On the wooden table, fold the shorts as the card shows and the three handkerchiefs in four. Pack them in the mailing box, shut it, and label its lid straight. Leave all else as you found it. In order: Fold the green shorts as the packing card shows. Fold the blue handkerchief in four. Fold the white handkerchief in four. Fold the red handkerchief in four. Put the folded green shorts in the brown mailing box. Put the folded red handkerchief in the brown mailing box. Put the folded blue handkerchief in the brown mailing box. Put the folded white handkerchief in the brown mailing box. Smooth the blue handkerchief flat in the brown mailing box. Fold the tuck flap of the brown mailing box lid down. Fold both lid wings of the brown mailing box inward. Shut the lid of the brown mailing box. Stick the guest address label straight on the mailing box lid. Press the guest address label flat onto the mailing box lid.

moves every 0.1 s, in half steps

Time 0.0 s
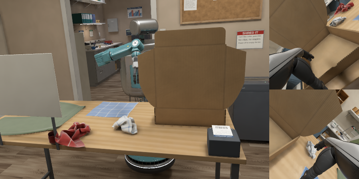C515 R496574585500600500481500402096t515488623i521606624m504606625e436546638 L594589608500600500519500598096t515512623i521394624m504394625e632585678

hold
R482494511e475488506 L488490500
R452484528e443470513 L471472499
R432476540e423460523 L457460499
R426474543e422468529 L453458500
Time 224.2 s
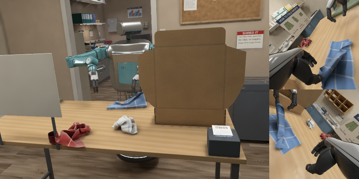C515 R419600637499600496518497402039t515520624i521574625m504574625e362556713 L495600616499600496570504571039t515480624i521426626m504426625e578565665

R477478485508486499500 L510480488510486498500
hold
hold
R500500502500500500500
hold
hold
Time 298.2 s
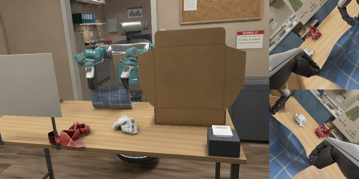C515 R420590612504598517492518402000t515540624i522552625m504552624e387551691 L476590598504598517539483590000t514461625i521453624m504453626e543552652

R494520477 L492522475
R492522477 L494522475
R492522475 L494522475
R494522475 L494522475
R496522478498500500500 L494522479
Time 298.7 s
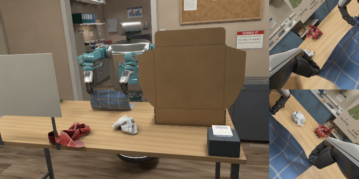C515 R418595605504598517492518402000t515540624i522552625m504552624e393553688 L474595591504598517539483590000t514461625i521453624m504453626e537554652

R496520487494500501500 L498520486494500501500
R499518496490500502500 L497518496490500502500
R500516500488500504500 L500516502488498502500
R501516504488500504500 L501516506488500504500
R503512518485500505500 L507512517485500505500
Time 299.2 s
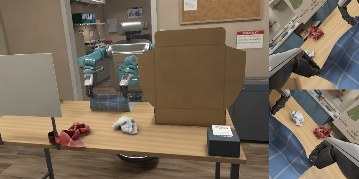C515 R418600603502600510491510401000t515540624i522552625m504552624e390557690 L474600589502600509539491591000t514461625i521453624m504453626e539558652

R507508533480500503500 L509508533483500505500
R511506543480500503500 L511504541481500505500
R511504543483500505500 L511504541481500505500
R511504541483500505500 L511504541481500505500
R511506541481500505500e464512530 L511506541483500505500e544510511
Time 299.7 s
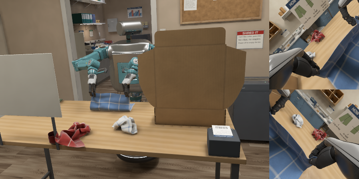C515 R420602613498600492491491401000t515540624i522552625m504552624e378563699 L476602598498600491539509592000t514462626i521453624m504453626e554563655

R510510537483500505500 L510510539485500505500
R509514533486500502500 L507512533486500502500
R509516531488500502500 L507516531488500502500
R507516531488500504500 L507516529487500504500
R507516531487500504500 L509516529487500504500
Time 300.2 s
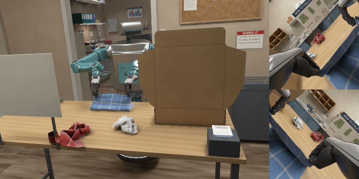C515 R422605621494597477492477403000t515540624i522552625m504552624e372567705 L478605607494597477539523589000t514462626i521454624m504453626e562567658

R509516529487500504500 L507516529486500502500
R507516529487500504500 L507516531486500502500
R507514527488500502500 L507514529488500504500
R505508517492500501500 L505508517
R501504506 L501504506498500500500
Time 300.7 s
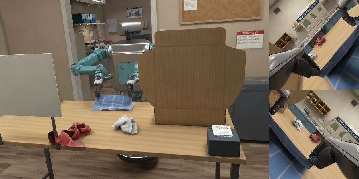C515 R424608628492594466492466406000t515540624i522552625m504552624e369572710 L480608614491594467538534586000t514462626i521454624m504453626e567572661

L500502500
hold
hold
hold
hold
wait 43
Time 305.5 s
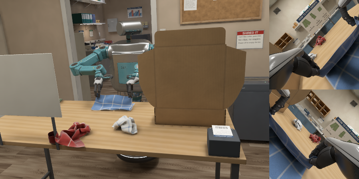C515 R424608628492594467492466406000t514540624i522552625m504552624e369572710 L480608614492594467538534586000t514462626i521454624m504453626e566572661

R499506508496500501500 L502506510496498501500
R500514514492500501500 L502514522492498501500
R499516516492500499500 L503516528490498502500
R499516516492500499500 L504516526490496500500e501514508
R501516518490498500500 L502516526490496500500e499514506
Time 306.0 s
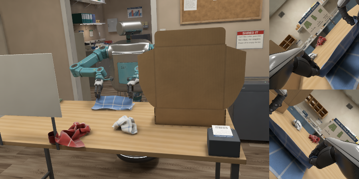C515 R424612631492591460492460409000t514540624i522552625m504552624e368575713 L480611619492591460536540584000t514462626i521454624m504453626e567576663

R501516518490498500500 L501516528490498502500e499518508
R499516516490500502500 L503518528492498501500
R501516516490500502500e494510515 L504516526492496501500
R501516516490500500500 L502516526490496502500
R501518516492500499500 L502516526490496502500
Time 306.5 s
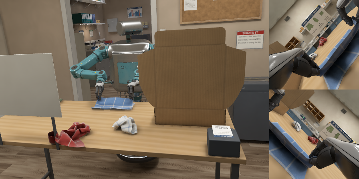C515 R424616635492587452493451413000t514540624i522552625m504552624e367579718 L481616626492587452533548581000t514462626i521454624m504453626e567581666

R500522514492500501500 L502522522492496501500
R502524514492500501500 L503524518492496501500
R502524512492500501500 L503526518492496503500
R502526512492500501500 L505526517492496503500
R502526512492500501500 L505526515492496503500
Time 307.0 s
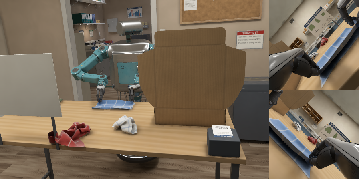C515 R424622639491584446494445417000t514540624i522552625m504552624e367584722 L482622631491583445528555579000t514462626i521454624m504453626e566587669

R502524512492500501500 L502524514492496503500
R501516508 L502516510
R501506504
hold
hold
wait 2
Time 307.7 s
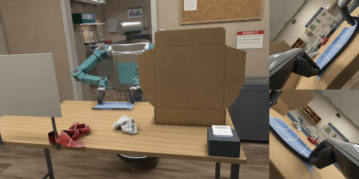C515 R424624640491582444494443418000t514540624i522552625m504552624e368587724 L482624632491582443527557578000t514462626i521454624m504453626e566590671

R499498496t502507498i498494498 L499498496t502485495i499504498m500503498e499492494
R501494492t501503499i499499499m500502500 L497494492t502489497i500501500m500500499e499492492
R500492490t501493500i499508500m500509501 L496492490t501499498i500491501m500492499e499494492
R498490490t501497501i500505500m500505501 L496490490t501496499i501495502m500495500
R498492490t501490501i500510500m500509501 L497492492t501501499i500487502m500491500
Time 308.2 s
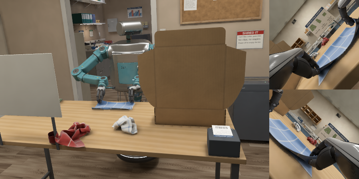C515 R424623638491582444494443418007t515536624i521557625m504558625e368586723 L481623630491582443527557578000t514461625i521447626m504448625e565589670

R499494496t500490500i500511500m500510500 L497494496t501509499i500485499m500488500
R501498504t500491500m500509500 L501498504t501514499i499483499m500486500
R502498514e496494503 L502498512t500511500i500487499
R503500518 L505500517i500496499
R505500517 L505500517
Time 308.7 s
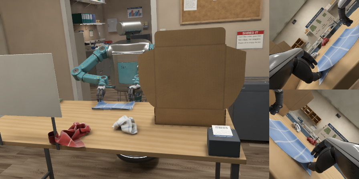C515 R425622640491582444494443418026t515526624i521568625m504567625e367585723 L482622633491582443527557578026t515473624i521431626m504433625e566589670

R505502517 L503502518
R503500516 L503500518
R503498518 L503500518
R505498517 L505498515t500501500m500499500
R504494512 L502492512
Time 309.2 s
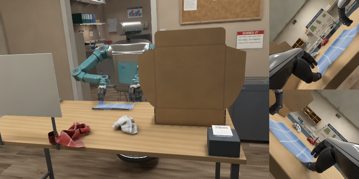C515 R426622645491582444494443418026t515526624i521568625m504567625e367586725 L483622637491582443527557578026t515474624i521433625m504433625e566590672

R501488506t500499500i500501500m500501500 L501486508i500499500m500499500
R499484504 L501484504
R501482506m500501500 L501484504t500501500m500499500
R501482506 L501482504
R501482504t500499500i500501500m500501500 L501482504i500499500m500499500e499492492
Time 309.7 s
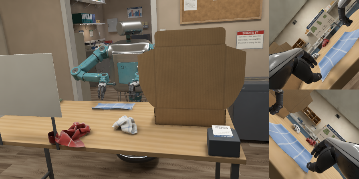C515 R426617646491582444494443418028t515525624i521569625m504569625e366585726 L483617639491582443527557578028t515475624i521432625m504431625e566590671

R503482504 L501482504e499490492
R503484504 L501486504e499494494
L501490504
hold
hold
hold
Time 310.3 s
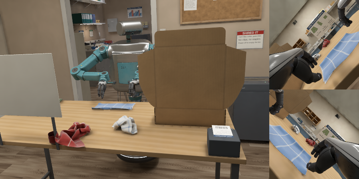C515 R426615647491582444494443418029t515525624i521569625m504569625e365585725 L483615639491582443527557578029t515475624i521431625m504431625e566588670

R491490497508492501500t500499500m500501500 L494492487508510497500t500501500i500499500m500499500
R485482494514484502500t500498500i500501500 L486482474513518492500t500502500
R481476493517480503500e466442506 L485476468515522491500
R481478493519480503500i500501500m500501500 L483478470517524491500i500499500m500499500
R481476493519480503500i500501500 L485476470517522491500
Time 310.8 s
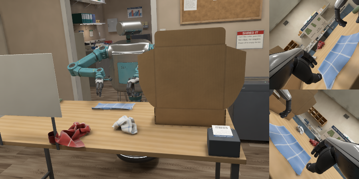C515 R423611646495588453506453412032t515523624i521570625m504570625e359574726 L480611634489588454542546578032t515477624i521430625m504430625e569580666

R481478493519480503500t501499500i500501500m500501500 L485476470517522491500t500501500i500499500m500499500
R483478493519480503500 L485476470517522491500m500499500
R483478493519480503500t500498500i500501500m500501500 L483478470517522491500t500502500i500499500m500499500
R481478493519480503500t500499500 L483478470517524491500m500499500
R481478493519480503500t500499500i500501500m500501500 L483478470517524491500i500499500m500499500
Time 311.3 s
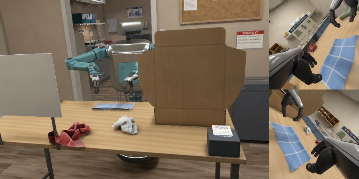C515 R418605644500595468524469408035t515522624i521572625m504572625e354562728 L476605626490595470561530573035t515478624i521428625m504428625e569569662

R483478493519480503500i500501500m500501500 L485476470515522491500i500499500m500499500e489454482
R483478493521480503500t500499500i500501500m500501500 L483476470515522491500t501501500i500499500m500499500
R483478493521480503500i500501500m500501500 L483478470517522491500i500499500m500499500
R485478492519480503500t500498500i500501500m500501500 L483478468517522491500t500502500i500499500m500499500
R485478492519482503500i500501500 L483478470517522491500t500501500i500499500m500499500
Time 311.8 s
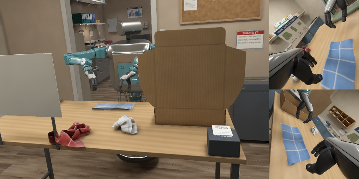C515 R414600643501599483540484410037t515521624i521573625m504573625e354552726 L472600620493599485575515564037t515479624i521427625m504427625e565558657

R483478493519482503500i500501500m500501500 L483478470517522491500t500501500i500499500m500499500
R483480493519480503500i500501500 L483478470514522490500t500501500i500499500m500499500
R485480492516480501500 L483480472513520492500
R491486495510488500500 L489488484509514494500
hold
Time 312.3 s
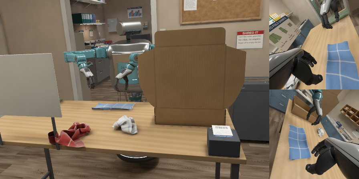C515 R410595642500600499556499417039t515520624i521574625m504574625e356547722 L468595612500600500587500549040t515481624i521426625m504426625e555553653

hold
L498500500
hold
hold
hold
B501500500
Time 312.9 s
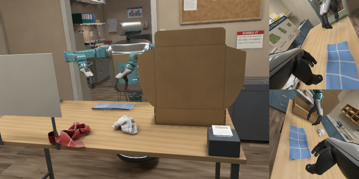C515 R410595642500600500556500417039t515520624i521574625m504574625e356547721 L467595612500600500588500548040t515481624i521426625m504426625e554553653

B510500500
B525501500
B538501500
B545501500
B542501500
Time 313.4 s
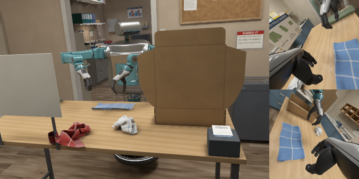C515 R406595627500600500556500417039t515520624i521574625m504574625e352547707 L464595598500600500588500548040t515481624i521426625m504426625e551553639

B531501500
B515500500
hold
L501496506
hold
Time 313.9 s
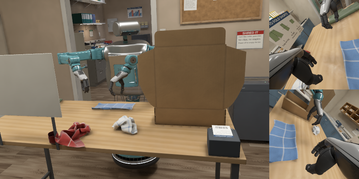C515 R404594619500600500556500417039t515520624i521574625m504574625e350547699 L462594590500600500588500548040t515481624i521426625m504426625e549553630

hold
hold
hold
R510510514500488500500 L476510516500510500500
R520522525500476500500 L453522532500520500500
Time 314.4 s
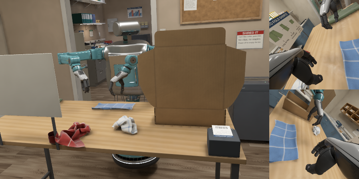C515 R404595619500600500556500417039t515520624i521574625m504574625e350548699 L462595590500600500588500548040t515481624i521426625m504426625e548553630

R525528530500472500500 L440528540500526500500
R526528532500472498500 L442526540500526500500
R528528532500470498500 L443528538500526500500
R526526532500470500500 L441526538500526500500
R525526530500470500500 L442526540500526500500
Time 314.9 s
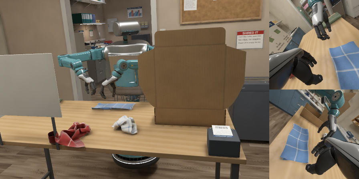C515 R412603629500600499578499437039t515520624i521574625m504574625e350552700 L445603601500600500597500523040t515481624i521426625m504426625e536558630

R525528530500472500500 L442526540500524502500e450512502
R526528532500472498500 L441528538500524502500e448510504
R526528532500472500500 L443528538500526500500
R525526530500470500500 L442528540500526500500
R525528530502470500500 L442526540500526500500
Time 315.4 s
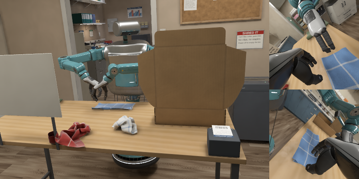C515 R418610637501600499592499460039t515520624i521574625m504574625e350556700 L429610612500600500600500500040t515481624i521426625m504426625e521562631

R526526532502472498500 L442526540500524500500
R523528531500474500500 L447528537500522500500
R515532518500482500500e505510493 L467532522500514500500
R507538507 L489538506
R502542500 L500542500
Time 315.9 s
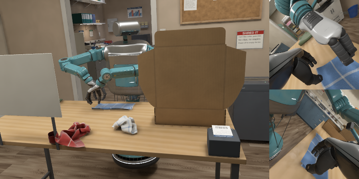C515 R423618643501600500597499478039t515520624i521574625m504574625e352560698 L418618619501600500599499484040t515481624i521426625m504426625e509567635

R500540500 L500538500
R498524500 L500524500
hold
hold
R500500500
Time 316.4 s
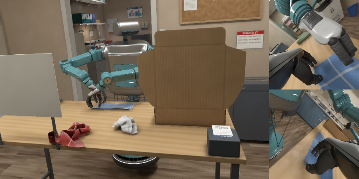C515 R423624643501600500597499477039t515520624i521574625m504574625e352563698 L419623619500600500599500485040t515481624i521426625m504426625e508570636

hold
R500504500 L500502500
R500508500 L500508500
R500510500 L500512500
R500512500 L500512500
R500512500 L500510500
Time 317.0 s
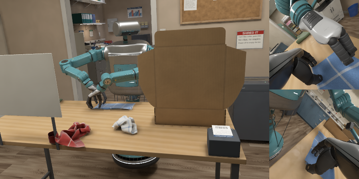C515 R423626643502600500597498477039t515520624i521574625m504574625e353564698 L419625619500600500599500485040t515481624i521426625m504426625e508571637

R500512500 L498510500
R500510500 L498512500
R498514500m500501500 L500512500
R498516500 L500514500
L500514500500502500500
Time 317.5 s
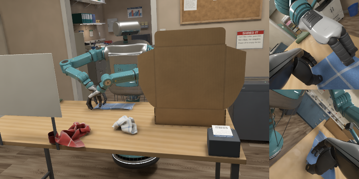C515 R423627643502600499597498477039t515519624i521574625m504574625e353564698 L418627619500600500599500485040t515481624i521426625m504426625e508572637

Rm501502501 Lt501499500
Ri500501501
R498516500t500500501
Ri499502501
Rt500502500i499500500m500499500 Lt501497500i500501500m500501500
R500518500t500504500i500497500 L504514497t501495500i500502500
R500518500500500500500t500508499i500494499m500497500 L506514497t501487498i500508499m500504499
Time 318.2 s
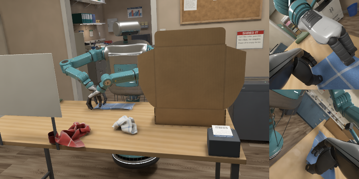C515 R424626643502600499597498477039t515519624i521573625m505573625e353564698 L418627619500600500599500484040t515481624i521426625m504427625e508572637

R502518500t501517497i500490498m500495499 Lt502476495i500515497m500508498
R502518500500500498500t501521495i499488497m500494498 L506514499t503468490i499521494m500511497
R506516499t502529492i499485496m500492498 L506512499500500498500i499518494m500510497
R508516499501500496500t503531489i499485495m500491497 L508510497t501487496i500511497m500508499
R506512499501500496500t502520493m500493499 L508508497t501495499i500506499m500504500
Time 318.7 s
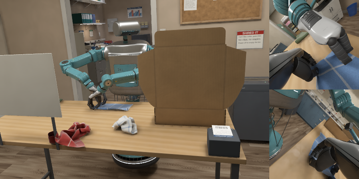C515 R425627642502600499597497477002t517543619i520556621m505562622e353565698 L419628619501600500599499484002t516457619i520442622m504438622e509572637

Rt501510497i500492498m500496500 L508508497t500498500i500505500m500503501
R502508502500500498500t500507498i500494499 L508508497501500496500t500499501i500504500
R504510501500500498500t500507498i500493499 L508510497t500501501i500503500
R504510499500500498500t500506499i500494499m500497501 L508510497499498496500t500502502i500502501m500501501
R504510499502500498500t500505499 L510510496m500502500
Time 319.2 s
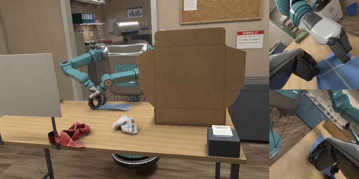C515 R425627642505600498597495477000t517542620i520555622m505560623e353566698 L420627619502600500599498484003t516459621i521442623m504440624e509572637

R504510499502500498500i500495499 Li500502500
R504512501500500498500t500507498i500494499m500497500 L510512496t500497500i500505499m500503500e506496497
R504510501500500498500 L512512496t500495498i500506498
R504510499501500496500t501511496i500492497m500497499 L512510496t501492497i500508497m500504499
R506510499501500496500t501517493i500488495m500495498 L510510496t501486495i499512496m501506498
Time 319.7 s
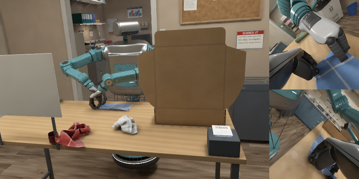C515 R426627642508600498597492477000t517542621i520555623m505557624e353566698 L421627618502600500599498485001t516459622i521443624m504442624e510571636

R504508499499500496500t501516494 L510508496t501487495i499511496
Rt501515494i499489496
Rt501514495 Lt501488495
Rt500512495i499489496m500495498 Lt501490496i500509497
Rt501510497i500490497m500496499 Lt501492497m500504498
R500510500t500509497i500491497 Lt501493498i500508498m500504499
R500510502500500498500t500507498i499493498m500497499 Lt500495498i499507498m500503499
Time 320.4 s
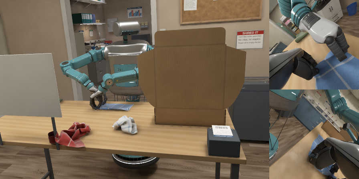C515 R427627641510599497597490477000t517542622i521555624m504557624e353567699 L422627618502600499599498484000t516459622i521444624m505443624e511571636

R502508502499500496500t500506498 L506508497i499506498
R502508500501500494500i500494498m500497499 L508508497t500494498m500503499
R504508497499500492500t500505499 L510508496499500496500t500495498
R502506500499500492500m500498499 L508506497
Rt500505499i499495498
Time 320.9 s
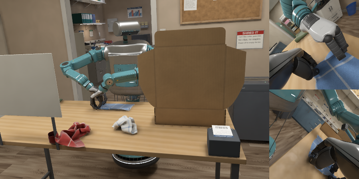C515 R428627641516599496596484477000t516542622i521555625m504556624e353569700 L423627618503600499599497484001t516460622i521444624m504444625e511570636

Lt500495499
hold
Ri500494498 Li500505499
hold
hold
Rt500504499
Lt500494498i500505498m500503499
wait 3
R502494500 L504494499
R504480499 L506480499
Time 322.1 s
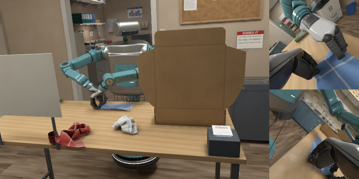C515 R428626642516599496596483477000t516542623i521556625m504557624e353569700 L423626618504600499599496484001t516460623i521444625m504444625e512570635

R506470499e497480494 L506470499
R506468499 L506468499
R506472499 L508470499
R510474498 L510474498
R512474498 L510476498
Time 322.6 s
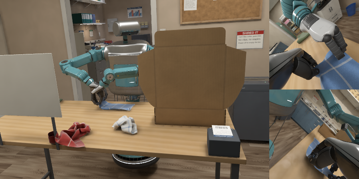C515 R430618641516599496596483477000t516541623i521555625m504557624e352565699 L426618618504600499599496484001t516460623i521444625m504444625e515567634

R514474498500498500500 L512474496
R514478498501498504500 L515476495503500504500
R517478495501500508500 L520478497503500508500
R521478494502500510500 L520480497501502508500
R522478496502500510500 L520480497501500508500
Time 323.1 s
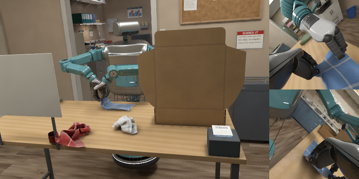C515 R434612640510599497597489478000t516541623i521555625m504557624e354561695 L430612617499600500599501484001t516460623i521444625m504444625e521565632

R522480496504500510500 L522482496501500508500
R523482494504500510500 L526482496503500508500
R525484494502498510500 L525482494503500508500
R526484496501498508500 L525484494501500508500e534496496
R528484495501500508500 L526486496501500508500
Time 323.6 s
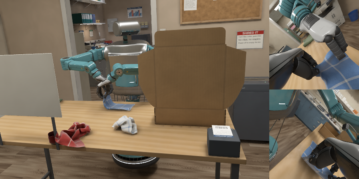C515 R441607639502600499598498478000t516541623i521555625m504557624e359557687 L436607616492600502598509484001t516460623i521444625m504444625e530565631

R529488493502500510500e525476468 L528488495501500508500
R529490493502500510500 L530490495503500508500
R529488493502500510500 L531490493503500508500
R532490495504500510500 L531492493501500508500
R532494495504500510500 L532494495501500508500
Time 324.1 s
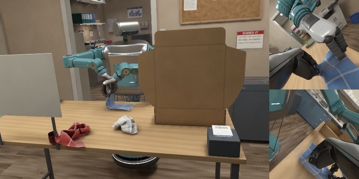C515 R448604638493600502597507478000t516541623i521555625m504557624e366551679 L444604614484599503597516485001t516460623i521444625m504444625e540567632

R531494493502500510500 L532494495501500508500
R531494493502500510500 L530496495501500508500
R534498494501498508500 L529498493503500508500
R532502495501498508500 L531502493501500506500
R531502493502500510500 L534504494501500506500
